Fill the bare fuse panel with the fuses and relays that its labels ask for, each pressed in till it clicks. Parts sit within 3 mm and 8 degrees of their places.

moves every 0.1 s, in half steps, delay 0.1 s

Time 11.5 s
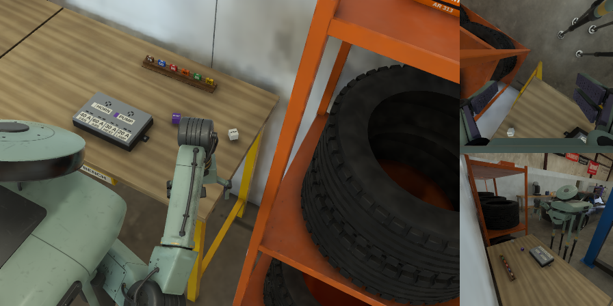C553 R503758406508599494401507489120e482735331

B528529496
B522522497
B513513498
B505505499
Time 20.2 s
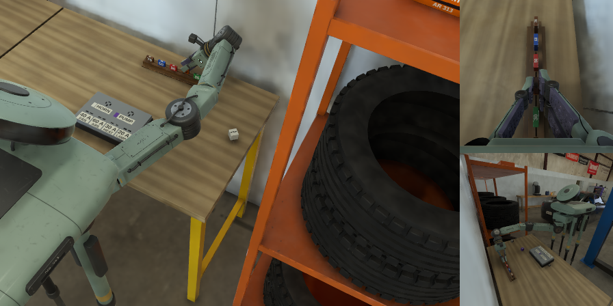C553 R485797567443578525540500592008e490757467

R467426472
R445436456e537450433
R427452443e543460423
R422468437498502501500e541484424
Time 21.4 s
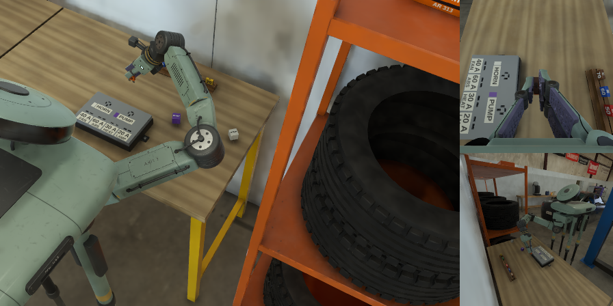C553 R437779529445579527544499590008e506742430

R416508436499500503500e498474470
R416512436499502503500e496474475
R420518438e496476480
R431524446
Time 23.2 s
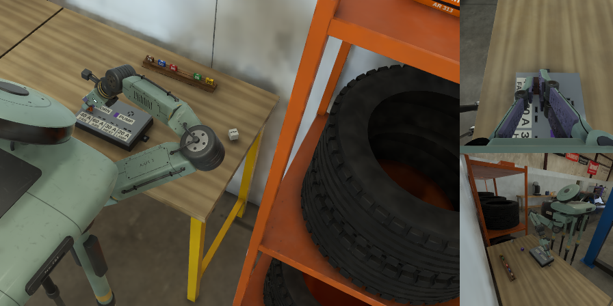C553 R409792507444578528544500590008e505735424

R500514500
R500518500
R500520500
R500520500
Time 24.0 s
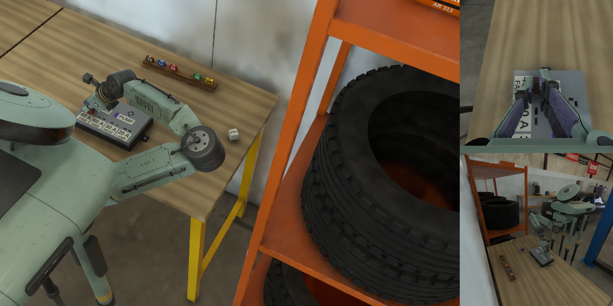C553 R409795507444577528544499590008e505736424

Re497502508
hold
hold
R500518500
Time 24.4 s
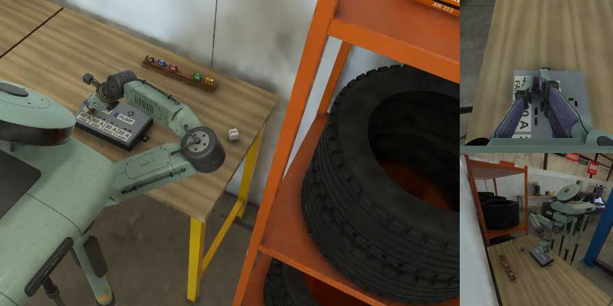C553 R409795507443577529544499590008e505736424

R500508500
R500502500
R500496500
hold
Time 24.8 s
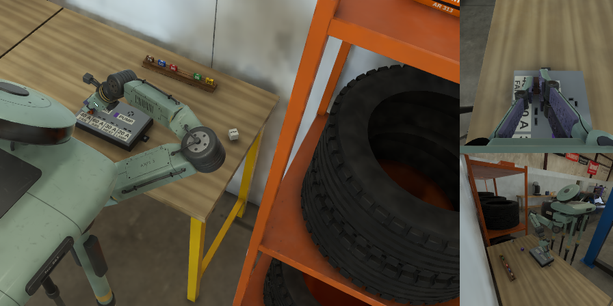C553 R409795507443578528544500590008e505736424

hold
R502496499500500500510
R502496499500500500509
hold
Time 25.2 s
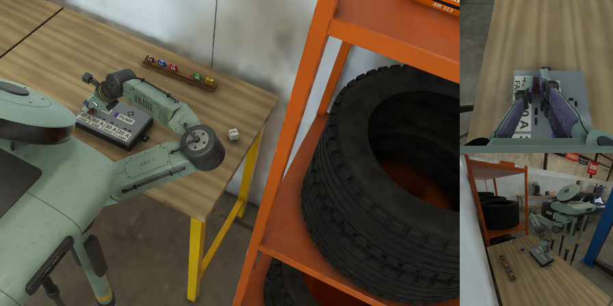C553 R409795507444578528544500590011e505735424

hold
R500500500500500500505
R500488500
R502472504500500500511
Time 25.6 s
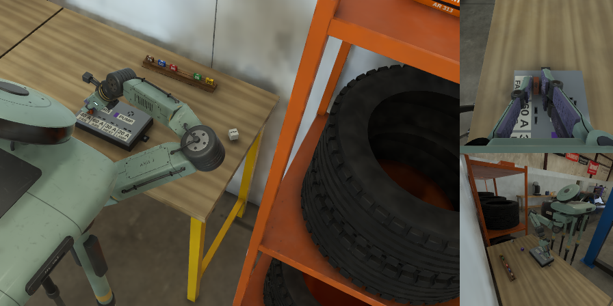C553 R409794507444578528544500590019e505735424

R515458519
R530452540e498502510
R545460560498498501500e499510523
R554470573
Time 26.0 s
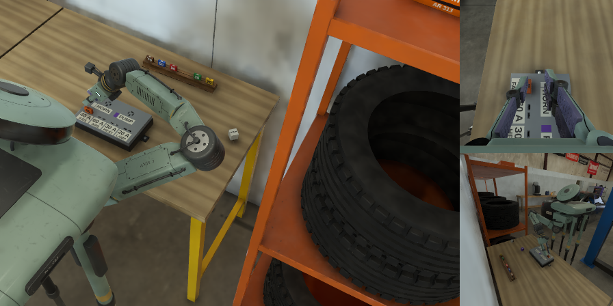C553 R414785513444578528544500590028e504736426

R560482579500498500500
R562488578
R563494580e494520544
R561498581502498499500e489518549
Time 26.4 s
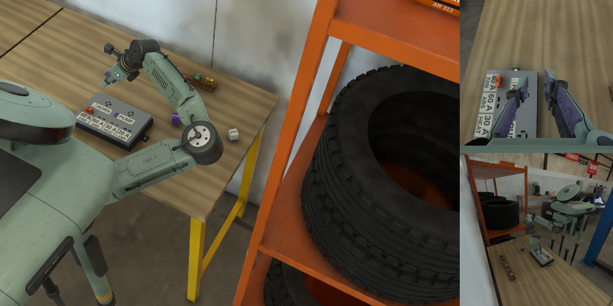C553 R427781530443578526542500591028e504742436

R560498579e488520549
R563500580e483518554
R561504581500500500500e480520556
R561508581e474518559
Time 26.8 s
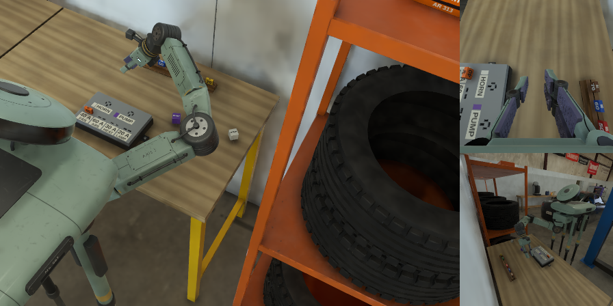C553 R441781548443578525541500591028e500746448

R561514581502500499500
R559518577502498499500
R558526576
R554538573
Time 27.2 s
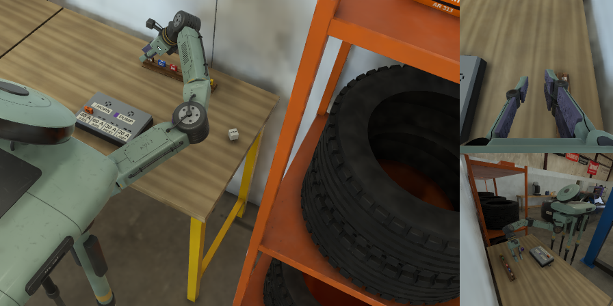C553 R454784565442577524539501592028e492752463

R544550558
R531556542e467524540
R518554525
R508548511
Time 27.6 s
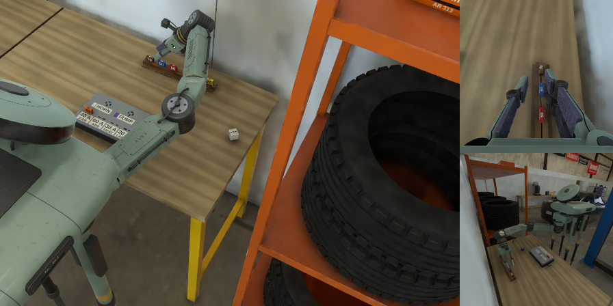C553 R463795576442578524539501592028e484759473

R502534504
R501522502
R500510500
hold
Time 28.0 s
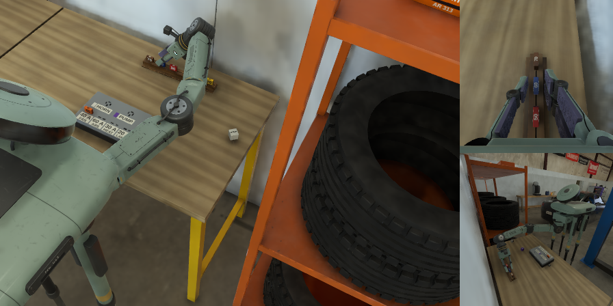C553 R464801577442578525540500592028e485761473

hold
R499500498500500500491
R499502498500500500472
hold
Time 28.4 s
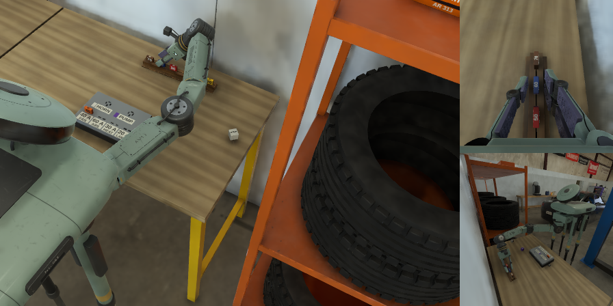C553 R463801577442578525540500592024e485762472

hold
hold
hold
hold
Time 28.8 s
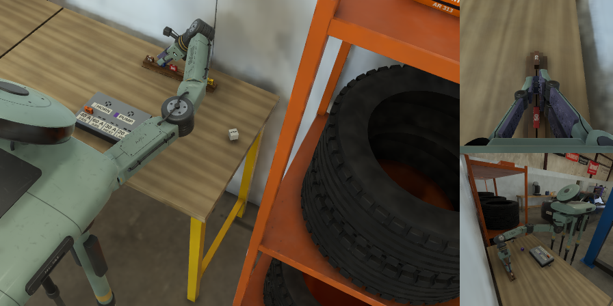C553 R463802577442578525540500592008e486762472

hold
hold
R500496500
R500484500
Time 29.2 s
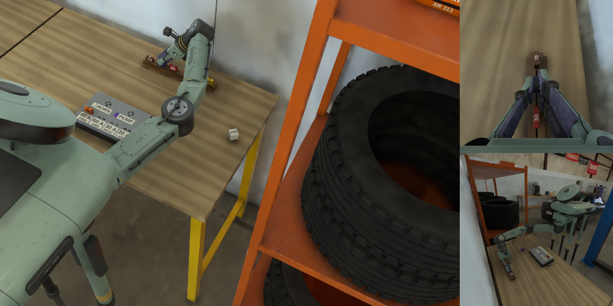C553 R463802577442578525540500592008e485762472

R498466496
R493442486
R485424472e519456472
R473426449e537452446
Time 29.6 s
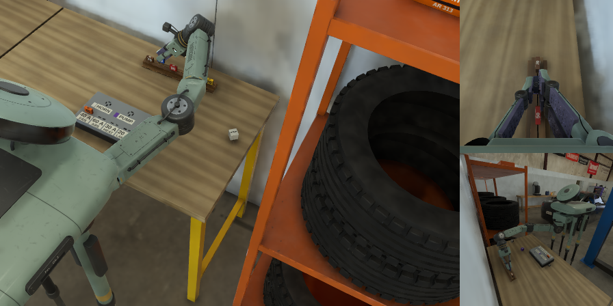C553 R462792575442578525540500592008e488755469

R460444428e550462424
R452460414501502502500e555470416
R450472409e548474416
R448482405498500501500e539478420
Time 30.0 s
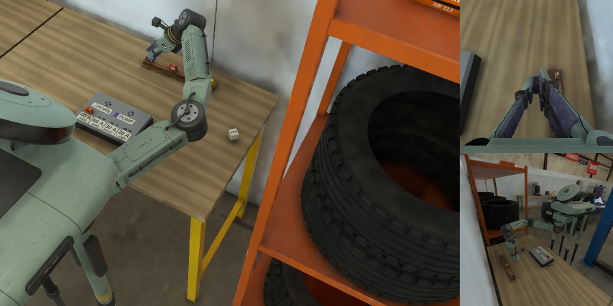C553 R453781558443578527541499591008e499747451

R445490405e532482424
R445496405499500503500e528484424
R447498404e523486427
R448502405498500501500e517486430
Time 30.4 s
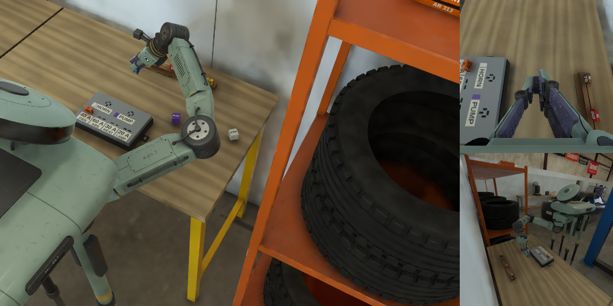C553 R441779537443578527542499591008e505743434

R446504406498502501500e514486432
R446508406e511486431
R449512407e507488435
R453520416e506494443
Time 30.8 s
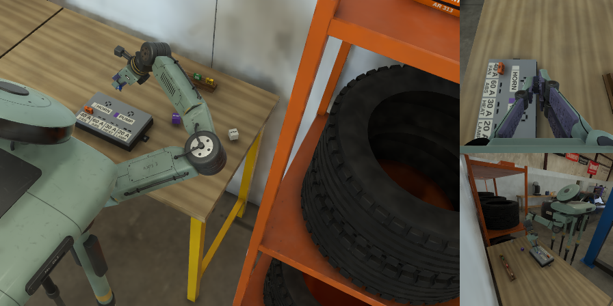C553 R430780516444578528543499590008e507739419

R460526428
R469532446
R479536464
R489532483500502500500
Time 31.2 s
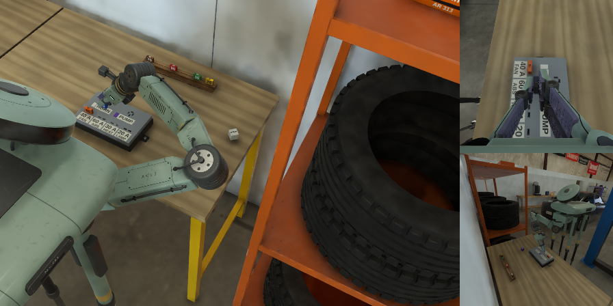C553 R422787502444578527543500590008e508740411

R497522495
R499512498500500500500
R500504500
hold
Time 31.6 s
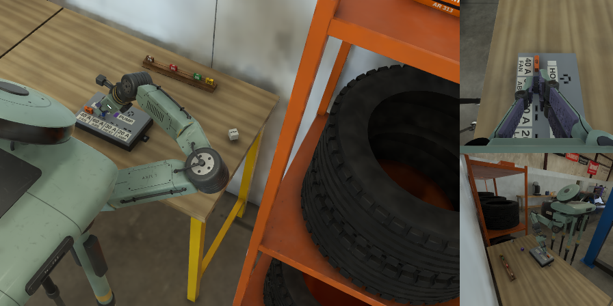C553 R421791501444578528544500590008e508740410

hold
R500504500
R500510500
R500514500
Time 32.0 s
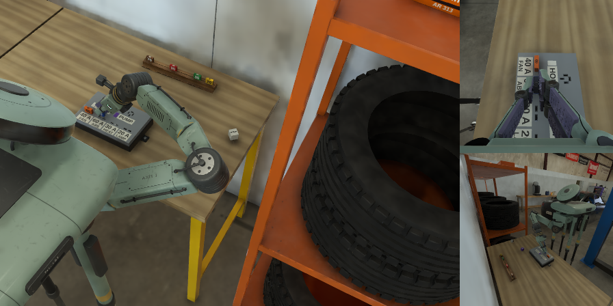C553 R421791501444578527544500590008e508741411

R500516500
R500516500
R500520500
R500520500
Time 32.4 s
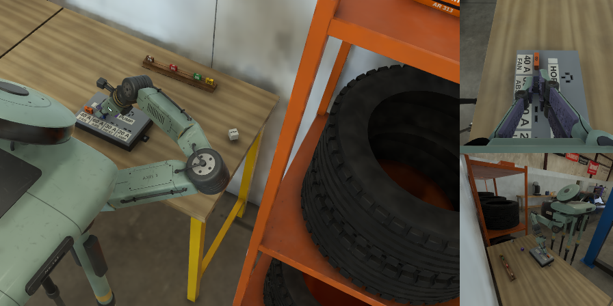C553 R421794501443578528544500590008e509742411

R500522500
R500524500
R500528500e499496503
R500530500
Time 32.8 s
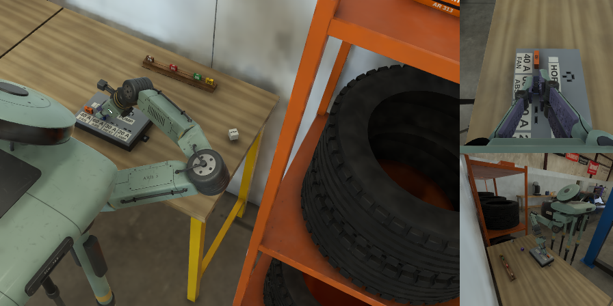C553 R421795501443577528544499590008e509742411

hold
hold
R499518498
R499510498
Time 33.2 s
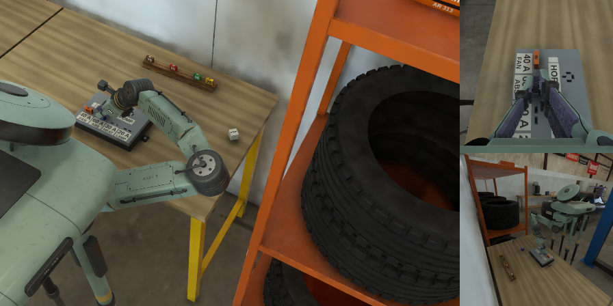C553 R421795501442577529544499590008e509742410

R500502500
R500498500
hold
hold
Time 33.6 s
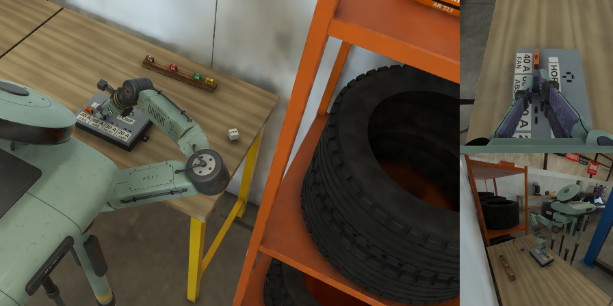C553 R421795501443578528544500590008e509742411

R502498499500500500510
R502498499500500500509
hold
hold
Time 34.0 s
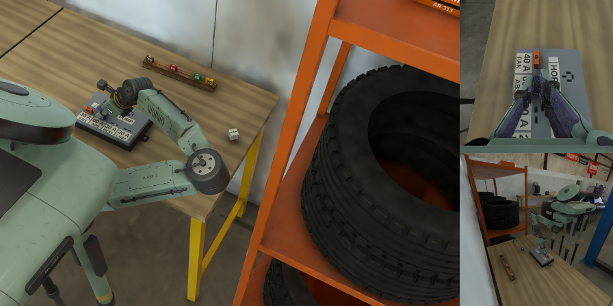C553 R421795501443578528544500590016e509742411

hold
hold
R500492500500500500505
R500476500
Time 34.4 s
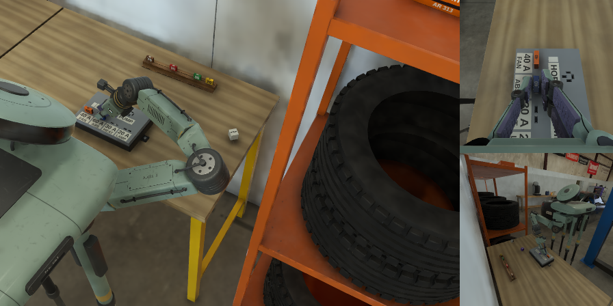C553 R421794501443578528544500590019e509741411

R513462511499500498509
R536452529
R558454546497498499500
R572466559498498496500e501504527
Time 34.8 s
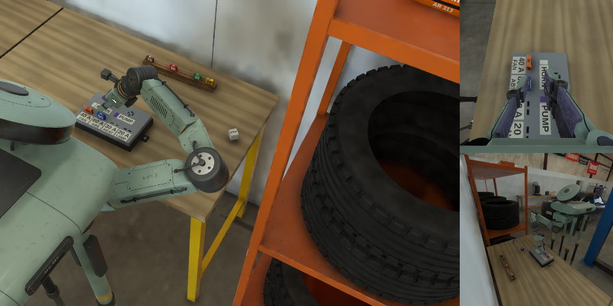C553 R428785507444578527543500590028e508741412

R580480566497500495500e497500533
R582488565497500495500e497504538
R585492566499498494500e497508542
R586496568499498494500e496508548
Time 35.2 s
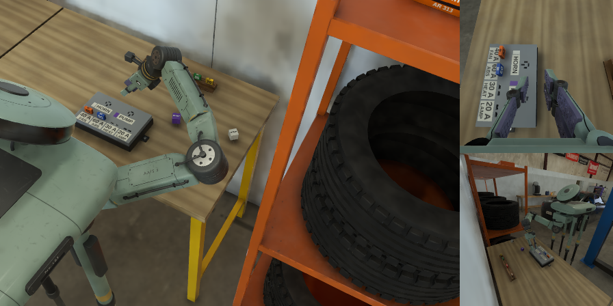C553 R447781521447581525542500591028e508743421

R583498567e493508551
R584500569499500494500e489508556
R583504567498500492500e485508562
R584506569499500494500e483508566
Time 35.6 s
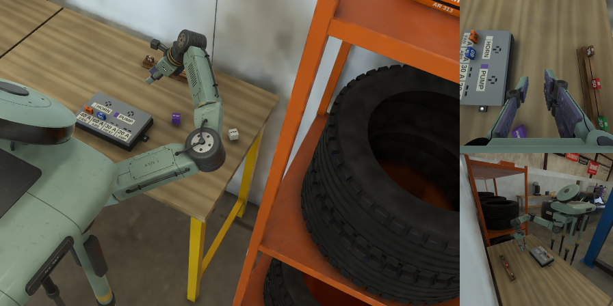C553 R465781536449583523541500591028e506745433

R585510571499500494500e477508569
R587514570499500494500e472514576
R583522567499500494500e466516581
R579530564499500494500e457518586
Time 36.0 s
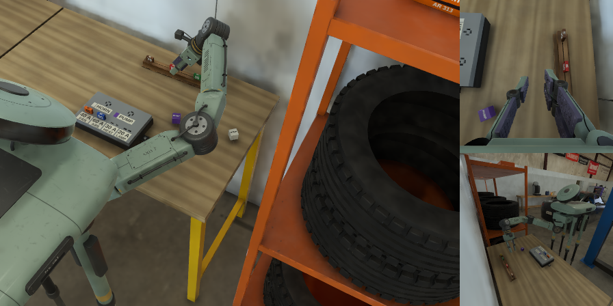C553 R484784551451585521540501591028e500748450

R572540559499500494500e451524587
R557552549499500494500
R543560534
R521558518
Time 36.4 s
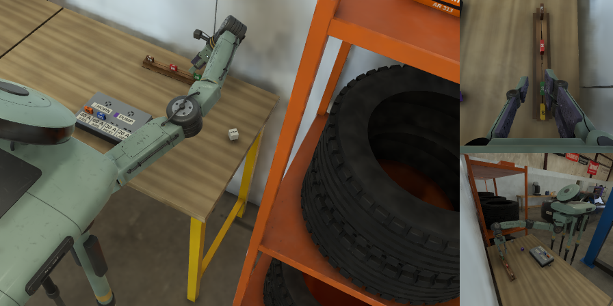C553 R496794561453586519540501592028e489755467

R508548507
R502532504
R501518502
hold
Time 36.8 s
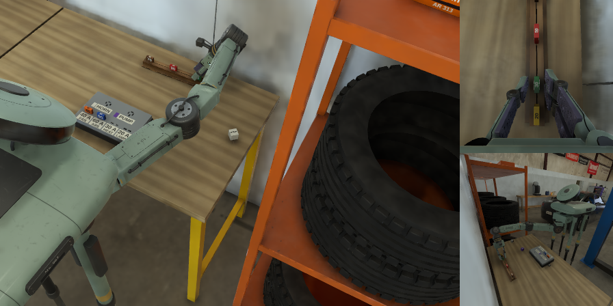C553 R497802562454587520540500592028e490758467

hold
hold
R500500500500500500472
hold
hold
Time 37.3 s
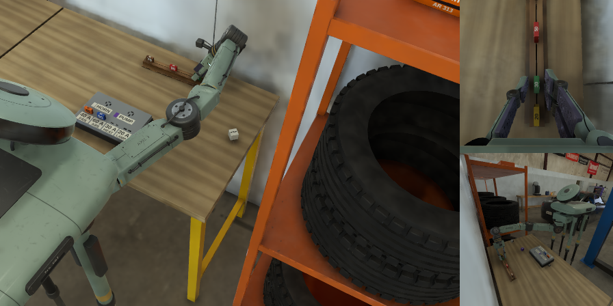C553 R498802562454587520540500592024e490759467

hold
hold
hold
hold
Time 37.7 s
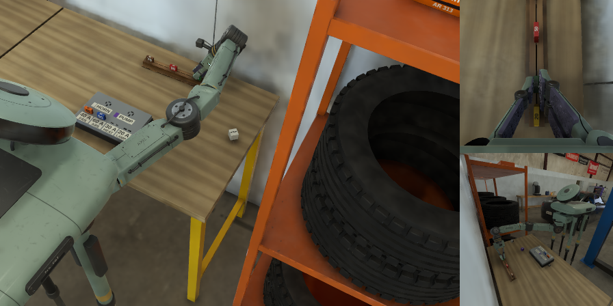C553 R498802562454587520540500592008e490759467

hold
hold
hold
R500492500
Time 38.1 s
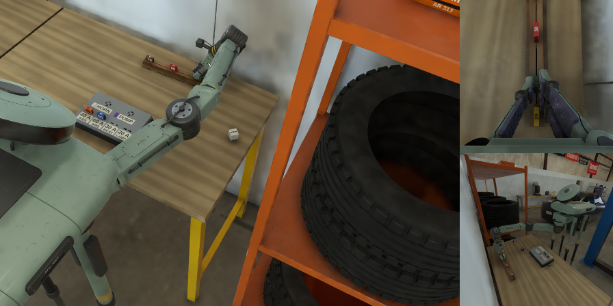C553 R498802562454587520540500592008e490759467

R500478500
R495456496
R486436487e508462480
R473426471e527454452
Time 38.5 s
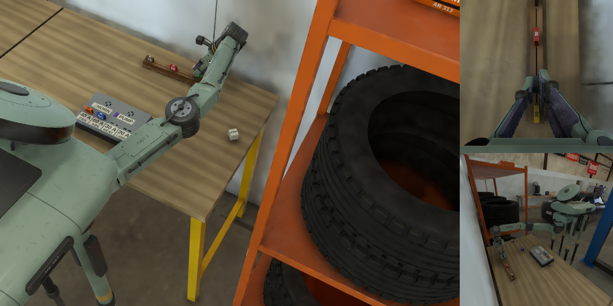C553 R497795561454587520540500592008e490754466

R454434452e544456425
R440450437
R431464430
R428476427499502503500e537476412
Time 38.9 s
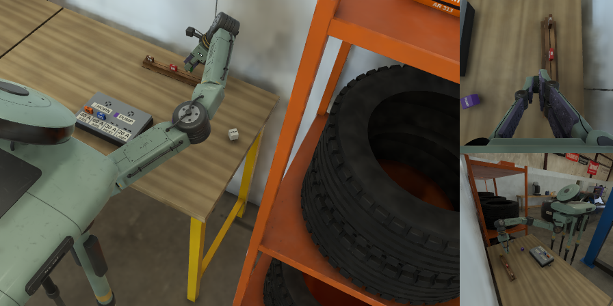C553 R486782550455587520541499591008e500745448

R427484426e529476414
R429490425e521480423
R426496424e521498432
R427498426498500501500e521514441
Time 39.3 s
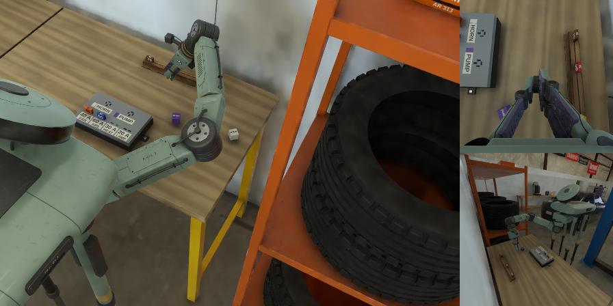C553 R470779534455587521542499591008e505741431

R424500425e517510441
R427502426501502502500e509496443
R427506426e505490445
R427508426e502490449
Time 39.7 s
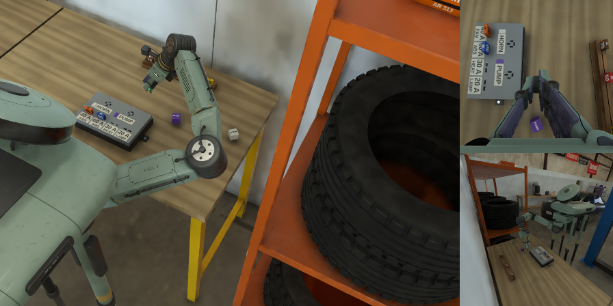C553 R454779517455587522543499590008e508741417

R428512427498500501500
R431518430
R439524440
R452530453499500503500
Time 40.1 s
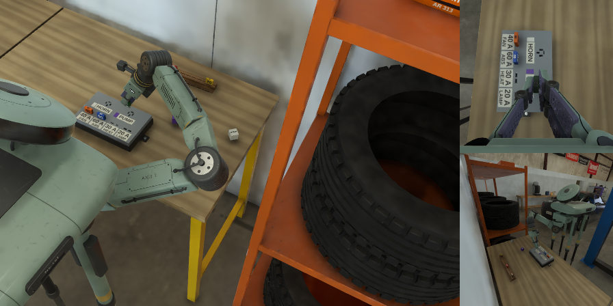C553 R438783502456587522543499590008e508739409

R467534468e501502481
R481532481
R493526490500500500500
R499516498
